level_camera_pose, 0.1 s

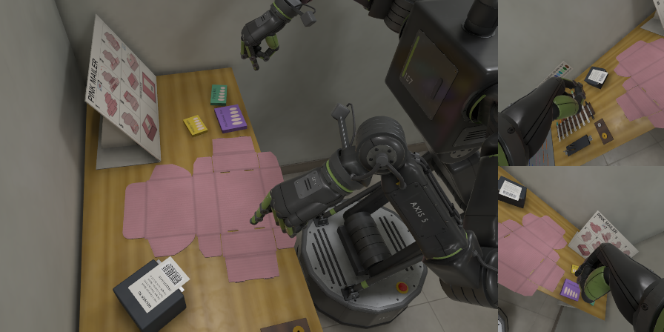R 42 605 842, 0 100 0, -97 0 -23, 0, tips 21 44 81, 17 48 124, 6 43 75, -10 40 67, -22 38 60. L 91 582 360, 1 100 -1, 98 -1 17, 0, tips 32 -78 95, 28 -106 124, 5 -40 64, -10 -38 58, -22 -37 55. Base. Camera 1680, 3 77 64, 100 -4 0
R511651461500600500403500477000t500500500i500500500m500500500r500500500l500500500 L523645340501600499598499517000t500500500i500500500m500500500r500500500l500500500 B500500500

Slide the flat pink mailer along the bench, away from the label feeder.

R511651460500600500403500477000t499500499i500501501 L515651339503600498600497507000t500500501i501496498
